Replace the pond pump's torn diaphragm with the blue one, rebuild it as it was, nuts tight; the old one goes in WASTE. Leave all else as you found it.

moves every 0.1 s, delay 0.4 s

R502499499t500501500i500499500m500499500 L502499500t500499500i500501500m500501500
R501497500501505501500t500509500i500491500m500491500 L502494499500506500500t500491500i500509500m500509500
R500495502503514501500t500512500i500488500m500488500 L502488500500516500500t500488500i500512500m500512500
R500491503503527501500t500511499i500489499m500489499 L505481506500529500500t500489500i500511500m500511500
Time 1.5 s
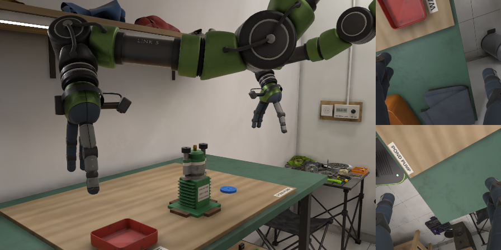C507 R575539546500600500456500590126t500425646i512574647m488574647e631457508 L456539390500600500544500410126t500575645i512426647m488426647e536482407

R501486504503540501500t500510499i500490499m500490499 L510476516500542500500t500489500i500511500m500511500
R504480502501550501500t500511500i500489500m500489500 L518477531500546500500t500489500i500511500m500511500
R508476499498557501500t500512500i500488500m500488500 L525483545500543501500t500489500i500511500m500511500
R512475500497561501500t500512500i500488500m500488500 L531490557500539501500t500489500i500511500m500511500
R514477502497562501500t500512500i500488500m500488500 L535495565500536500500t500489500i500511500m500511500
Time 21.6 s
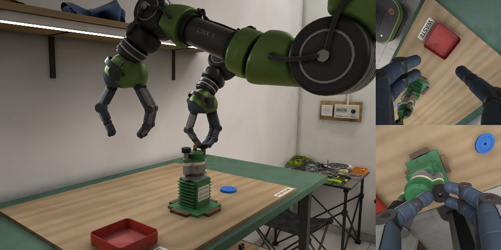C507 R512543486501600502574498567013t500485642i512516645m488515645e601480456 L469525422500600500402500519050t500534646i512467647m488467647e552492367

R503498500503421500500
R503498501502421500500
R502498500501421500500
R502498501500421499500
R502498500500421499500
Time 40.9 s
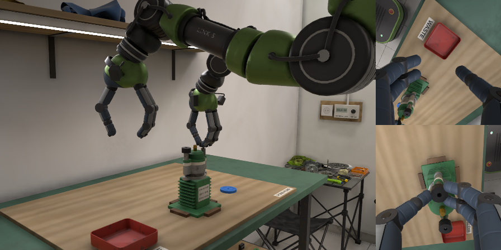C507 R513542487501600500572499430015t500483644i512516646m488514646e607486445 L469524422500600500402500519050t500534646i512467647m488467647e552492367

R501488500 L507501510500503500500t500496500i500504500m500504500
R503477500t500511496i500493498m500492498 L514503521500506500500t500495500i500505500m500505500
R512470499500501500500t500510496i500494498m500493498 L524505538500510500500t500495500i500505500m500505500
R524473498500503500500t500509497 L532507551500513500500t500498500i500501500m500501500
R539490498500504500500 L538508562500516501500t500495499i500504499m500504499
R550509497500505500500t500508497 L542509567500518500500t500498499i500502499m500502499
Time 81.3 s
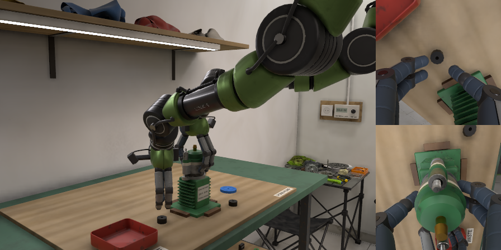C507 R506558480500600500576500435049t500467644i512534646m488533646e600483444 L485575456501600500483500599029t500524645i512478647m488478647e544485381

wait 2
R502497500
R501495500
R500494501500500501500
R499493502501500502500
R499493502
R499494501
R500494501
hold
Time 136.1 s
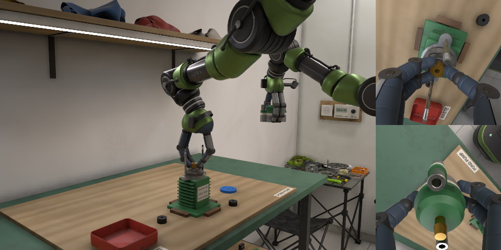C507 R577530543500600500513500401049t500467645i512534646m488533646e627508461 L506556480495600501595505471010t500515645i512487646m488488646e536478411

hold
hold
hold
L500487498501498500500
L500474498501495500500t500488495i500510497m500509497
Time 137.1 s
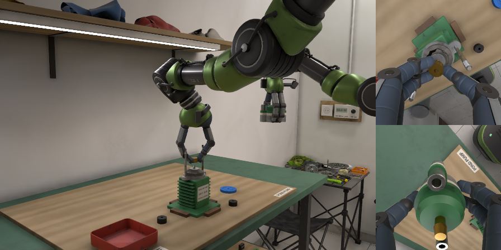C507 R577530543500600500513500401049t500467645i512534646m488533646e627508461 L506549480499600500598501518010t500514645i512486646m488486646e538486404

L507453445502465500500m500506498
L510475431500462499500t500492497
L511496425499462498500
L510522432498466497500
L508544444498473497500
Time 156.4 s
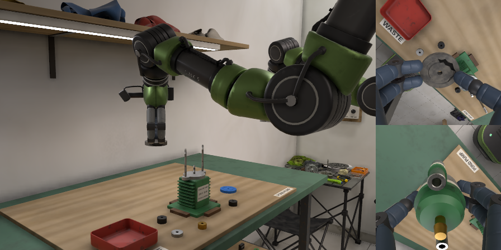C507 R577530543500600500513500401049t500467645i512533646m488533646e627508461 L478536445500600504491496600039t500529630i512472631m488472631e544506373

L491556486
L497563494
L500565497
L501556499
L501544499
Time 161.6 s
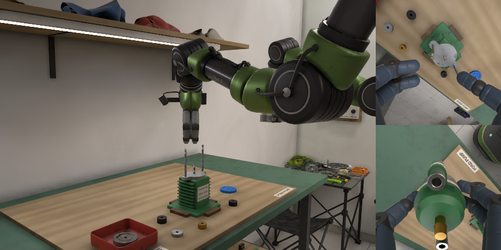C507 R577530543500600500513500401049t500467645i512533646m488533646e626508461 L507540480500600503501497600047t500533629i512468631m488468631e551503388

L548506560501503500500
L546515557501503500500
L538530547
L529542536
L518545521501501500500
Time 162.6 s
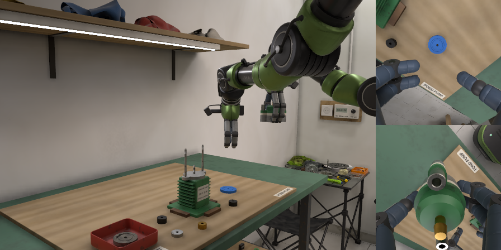C507 R577530543500600500513500401049t500467645i512533646m488533646e627508461 L537554518500600503507497600047t500533629i512468631m488468631e558483416

hold
hold
hold
L500499497
hold
hold
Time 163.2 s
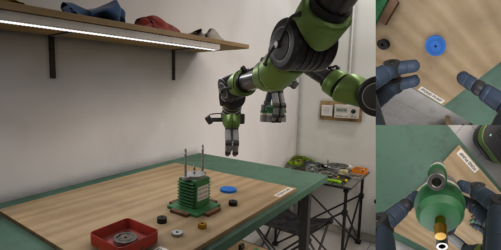C507 R577530543500600500513500401049t500467645i512533646m488533646e627508461 L537558518500600503507497600047t500533629i512468631m488468631e558482417

L500498497
hold
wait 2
L500499498
R500502498e498503502 L500503498e499501503
R500510498e498511502 L500511498e499509503
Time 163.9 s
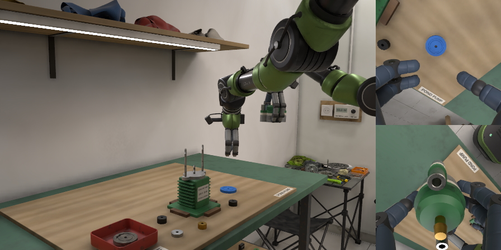C507 R577530543500600500513500401049t500467645i512533646m488533646e627508461 L537558518500600503507497600047t500533629i512468631m488468631e558482417

R500520498e499520502 L500520498e499517503
R500529498e500526501 L500529498e499521504
R500533499e500529500 L500533498e498523505
R500532499e500529501 L501533498e499524504
R501529499e499529501 L501530498e499526503
R501527498e499529502 L501528498e499527502
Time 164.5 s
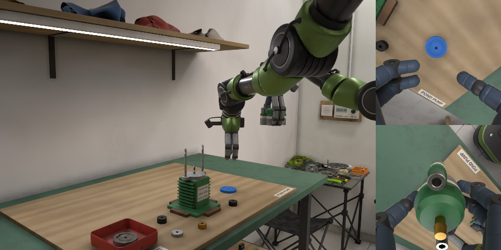C507 R577535543500600500513500401049t500467645i512533646m488533646e627513461 L537563518500600503507497600047t500533629i512468631m488468631e557486417

R501526498e498529502 L501527498e499528502
R500521498e497528504 L500522497e500530500
Re497519504 Le500522500
L500506498
hold
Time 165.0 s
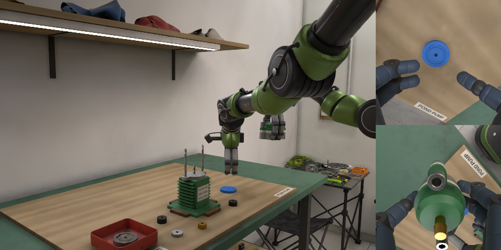C507 R577548543500600500513500401049t500467645i512533646m488533646e627524460 L537576518500600503507497600047t500533629i512468631m488468631e557497418

L501499498
hold
hold
hold
L498502497t500502503i500498503m500498503
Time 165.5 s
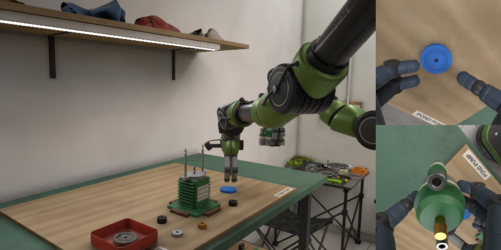C507 R577551543500600500513500401049t500467645i512533646m488533646e626529461 L537579518500600503507497600047t500533629i512468631m488468631e557503417

L496505495
L496513495i500498502m500498502
L498519496
L499521497
L500519497
hold
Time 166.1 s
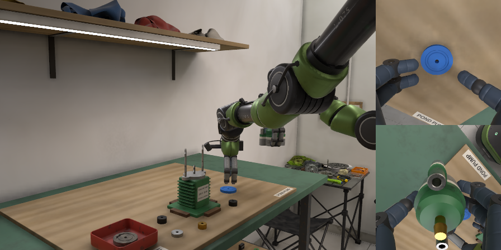C507 R577551543500600500513500401049t500467645i512533646m488533646e626529461 L536581518500600503507497600051t500535632i512466633m488466634e557503417

hold
hold
hold
Rt500522494i500480495m500483497
hold
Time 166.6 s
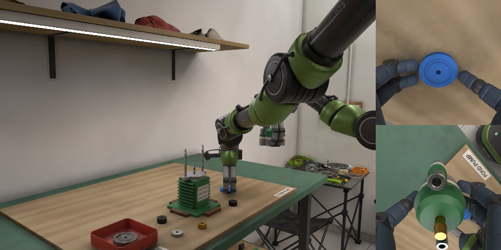C507 R577551543500600500513500401049t500467645i512533646m488533646e626529461 L535588517500600503507497600052t500535632i512466633m488466634e556497421

hold
hold
L501498497
Rt500521495
hold
hold
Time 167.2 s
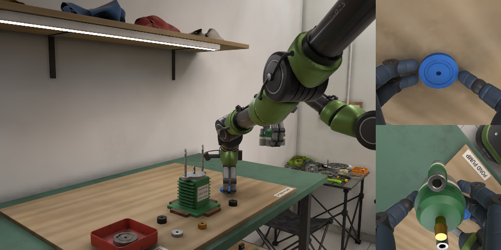C507 R577551543500600500513500401049t500467645i512533646m488533647e626529461 L536588517500600503507497600052t500535632i512466633m488466634e556497421

L501498496t500495497i500505497m500505497
Rt500520495i500482495m500484497
Rm500485497
L501498497t500496499i500504499m500504499
Lt500495500i500505500m500505500
Lt500495500i500505500m500502500
Lt500499500i500501500
Lt500496498i500503499m500503499
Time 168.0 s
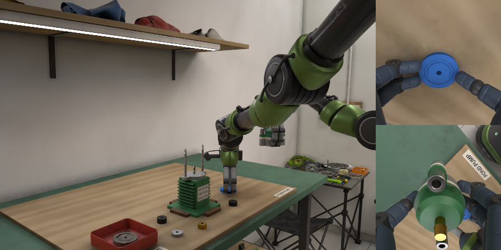C507 R577551543500600500513500401049t500467645i512533646m488533647e626529461 L536588517500600503507497600042t500530629i512471631m488471631e556499420

Lt500494497i500505498m500505498
R500494499e499495502 L501494497t500492496i500506497m500506497e499494501
R500486498e499487502 L501487497m500506498e499486501
R500476498e498478502 L501476497e500480499
R501467498e498472503 L501467497e500477497
R501464498e498469503 L501463497e500475497
R501464498e498469503 L501464497e500472498
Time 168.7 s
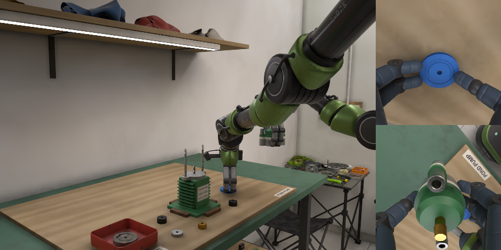C507 R577550543500600500513500401049t500467645i512533646m488533647e626528461 L536587517500600503507497600040t500529630i512472631m488472631e556498420

R500466498e498469503 L501466497e499470500
R500468499t500521494i500481495m500484496e498469502 L500468498e499468502
R500471499e499470502 L500471498e498466503
R500476499e500471500 L500476498e497461507
R500484498e500479500 L500484497e497468508
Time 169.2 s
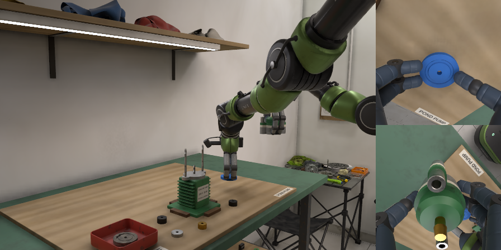C507 R577538543500600500513500401049t500467645i512533646m488533647e626518461 L536575517500600503507497600040t500529629i512472631m488472631e557489419

Le498478506
hold
hold
hold
hold
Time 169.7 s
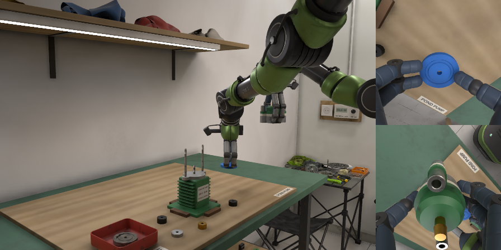C507 R577530543500600500513500401049t500467645i512533646m488533647e626508461 L536567517500600503507497600040t500529629i512472631m488472631e556478420

L501486498
L501474497
L499455495
L497442491500499500500
L489434482500497500500
L481434472500496500500
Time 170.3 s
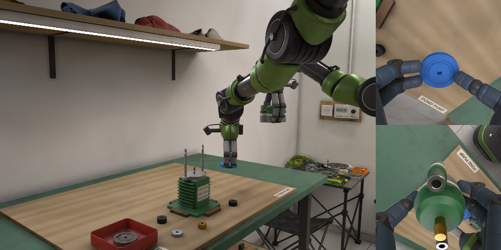C507 R577530543500600500513500401049t500467645i512533646m488533647e627508461 L536565517500600503507497600040t500529629i512472631m488472631e557480419

L471445459500494500500
L463458449500493500500
L457474441499492500500
L454485437499491500500
L454494437499491500500
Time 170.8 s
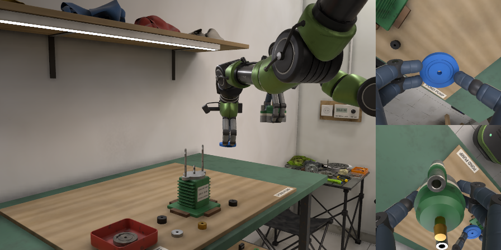C507 R577530543500600500513500401049t500467645i512533646m488533647e627508461 L532544513500600504505496600039t500529629i512472631m488472631e557491408

L457500441500491500500
L464513450500493500500
L472526460500494500500
L482540473
L490547485
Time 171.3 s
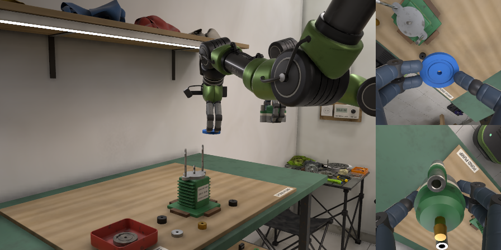C507 R577530543500600500513500401049t500467645i512533646m488533647e627508461 L516536491499600504494496600039t500529629i512472631m488472631e553500394

L496543493
L499534497
L500520498
hold
hold
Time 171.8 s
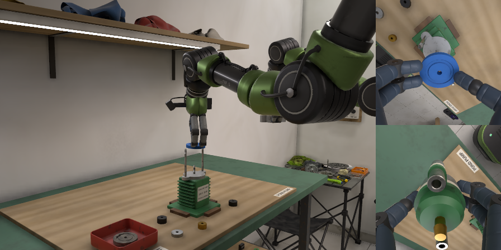C507 R577530543500600500513500401049t500467645i512533646m488533647e627508461 L507548479500600504488496599039t500529629i512472631m488472631e553505386

hold
hold
hold
hold
L500500500
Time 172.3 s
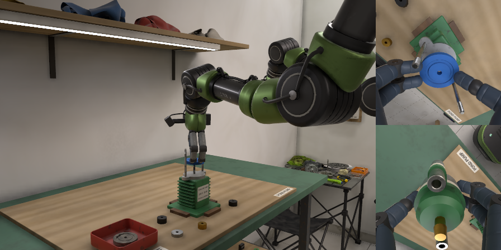C507 R577530543500600500513500401049t500467645i512533646m488533647e627508461 L506555479499600504488496599039t500529629i512472631m488472631e554505385

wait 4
L500500499
L500501499
L500502499
L500503498
L500503498
L500504498
L500505499
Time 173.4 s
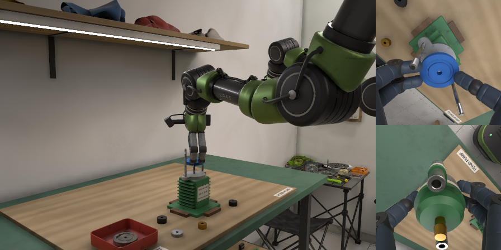C507 R577530543500600500513500401049t500467645i512533646m488533647e627508461 L506555479499600504488496599039t500529629i512472631m488472631e553505385

L501506499
L501506499
L501506499
L500506498
L500506498
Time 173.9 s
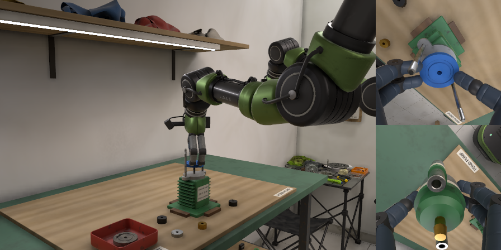C507 R577530543500600500513500401049t500467645i512533646m488533647e627508461 L506557479499600503488496599039t500529629i512472631m488472631e553505385

L500506498
L500506498
L501506499
L501505499
L501504499
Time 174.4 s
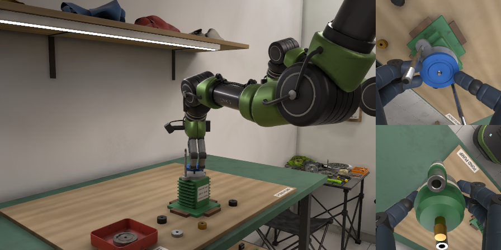C507 R577530543500600500513500401049t500467645i512533646m488533647e627508461 L506560479499600504488496599039t500529629i512472631m488472631e553505385

hold
hold
hold
hold
Lt500496499i500503499m500503499
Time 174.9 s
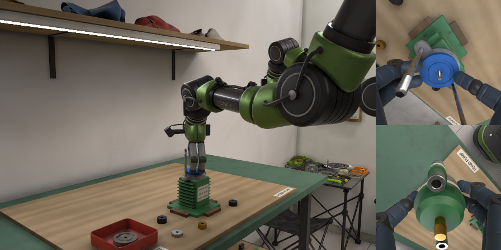C507 R577530543500600500513500401049t500467645i512533646m488533647e627508461 L506562479499600504488496599039t500529629i512472631m488472631e553505385

L500499498500499500500t500500501i500501500m500501500
Lt500502500i500498500m500498500
L500497499500500500500t500503500i500497500m500497500
L500487499t500505501i500494502m500494502
L500474498t500507506i500493506m500492506
L499456493m500494505
L497443485
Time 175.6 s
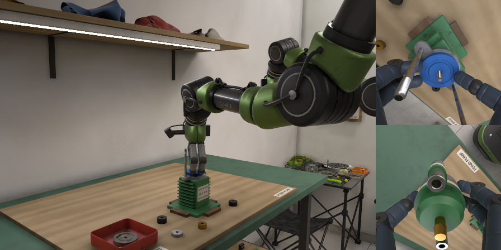C507 R577530543500600500513500401049t500467645i512533646m488533647e627508461 L506562479499600503487496599041t500530630i512471631m488472631e553505385

L494438470
L490443454
L487458439
L484474428
L482494423
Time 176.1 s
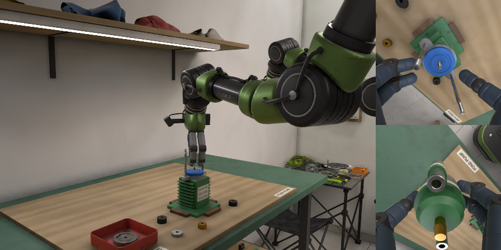C507 R577530543500600500513500401049t500467645i512533646m488533647e627508461 L506550478499600504487496599057t500537636i512464637m488463636e553505384

L482511423
L484531432
L488548444
L492563461
L496573476
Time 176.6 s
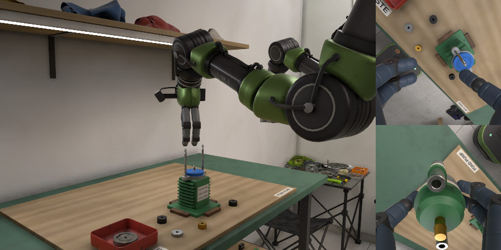C507 R577530543500600500513500401049t500467645i512533646m488533647e627508461 L500537455499600504487496599057t500537636i512464637m488463636e556511370

L498576488
L500575494
L500563497
L501549498
R501498499 L501530498
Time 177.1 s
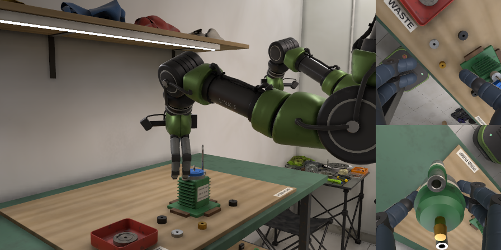C507 R577530543500600500513500401049t500467645i512533646m488533647e626508461 L495557437500600504488496599057t500537636i512464637m488463636e562514360

hold
hold
L501501499
hold
hold
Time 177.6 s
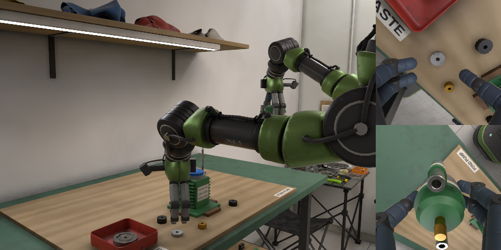C507 R577530543500600500513500401049t500467645i512533646m488533647e626508461 L495578436500600503487497599057t500537636i512464637m488463636e562514360

hold
L500503499t500496494i500504494m500505494
L500507499i500505494
L500514499t500496495i500505495m500505496
L500520500t500496498i500504498m500505499
L500521499t500496500i500504500m500505500
L500519499t500495500i500505500m500505500
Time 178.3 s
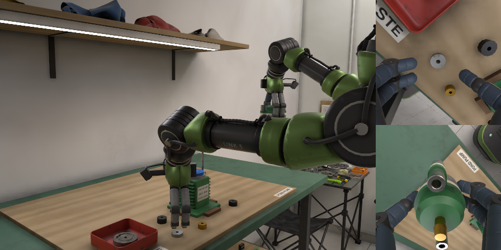C507 R577530543500600500513500401049t500467645i512533646m488533647e626508461 L495579436499600503487497599051t500535633i512466634m488466633e562514360

L500512499t500495500i500505500m500505500
Lt500495500i500505500m500505500
Lt500495500i500505500m500505500
L501500499t500495500i500505500m500505500
Lt500495500i500505500m500505500
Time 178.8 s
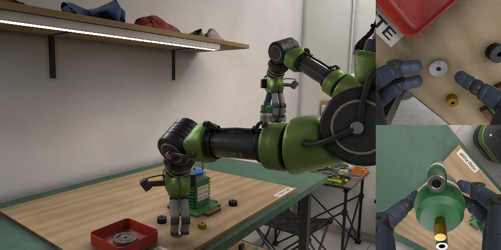C507 R577530543500600500513500401049t500467645i512533646m488533647e626508461 L495586436500600503487497599038t500529630i512473631m488473631e561514361

Lt500495500i500505500m500505500
Lt500495500i500505500m500505500
Lt500495500i500505500m500505500
Lt500495500i500505500m500505500
Lt500495500i500505500m500505500
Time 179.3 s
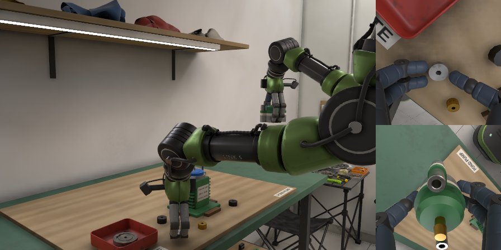C507 R577530543500600500513500401049t500467645i512533646m488533647e626508461 L495588436499600503487497599023t500521630i512480631m488481631e561514361

Lt500499499i500501499m500501499
Lt500496497i500503498m500503498
Lt500493495i500505496m500505496
Lt500492495m500506497
hold
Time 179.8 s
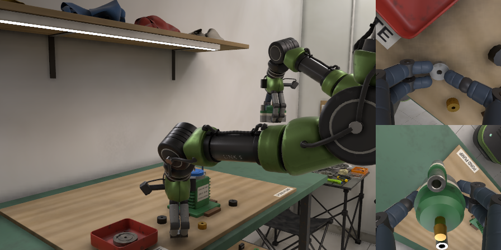C507 R577530543500600500513500401049t500467645i512533646m488533647e626508461 L495587436499600504487496599014t500516631i512485632m488485632e561514361

hold
L501489499
L501477499
L500459499
L500445499
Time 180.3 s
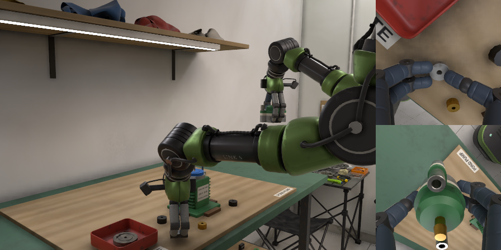C507 R577530543500600500513500401049t500467645i512533646m488533647e626508461 L495588436499600503487497599014t500516630i512484631m488485631e561514361

L500433499
L501427500
L502425502
L503425506
L505429516
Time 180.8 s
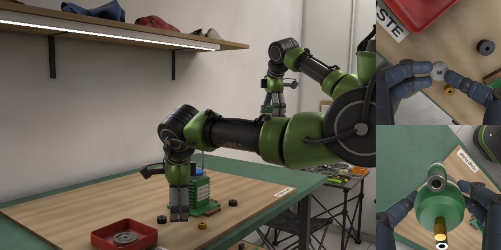C507 R577530543500600500513500401049t500467645i512533646m488533647e626508461 L495573437499600504487496599014t500516630i512484631m488485631e562514359

L508435529
L512448545
L515462557
L517477566
L518487569
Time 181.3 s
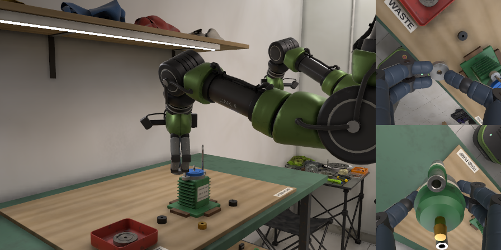C507 R577530543500600500513500401049t500467645i512533646m488533647e626508461 L496546440499600504487496599014t500516630i512484631m488485631e559513363

L518495568
L517502563
L515515552
L512528539
L507540523
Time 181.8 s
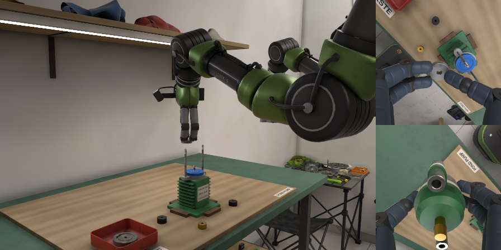C507 R577530543500600500513500401049t500467645i512533646m488533647e626508461 L502536464499600503487497599014t500516630i512484631m488485631e553508378

L503546511
L502542503
L501533499
L501519498
hold
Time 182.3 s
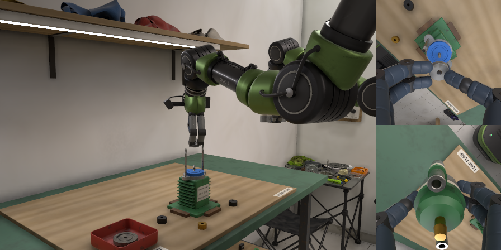C507 R577530543500600500513500401049t500467645i512533646m488533647e627508461 L506546480500600503487497599014t500516630i512484631m488485631e553504387

L500503499
hold
hold
hold
Ri500481496m500483496
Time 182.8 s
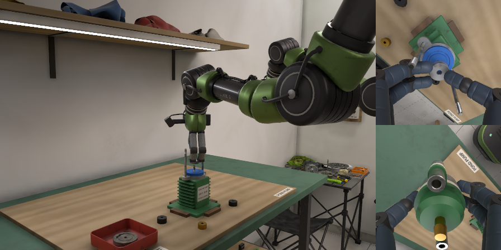C507 R577530543500600500513500401049t500467645i512533646m488533647e627508461 L506555480499600503487497599014t500516630i512484631m488485631e553505386

L500500498
L501501497
L501502497
L501503497
L500503498
L500505498
L500505499
L500506499
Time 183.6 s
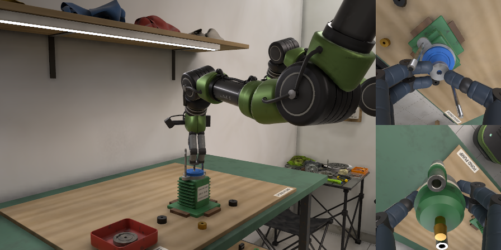C507 R577530543500600500513500401049t500467645i512533646m488533647e627508461 L506556480499600503487497599014t500516630i512484631m488485631e553505385

L501506499
L501506499
L501506499
L500505498
L500503498
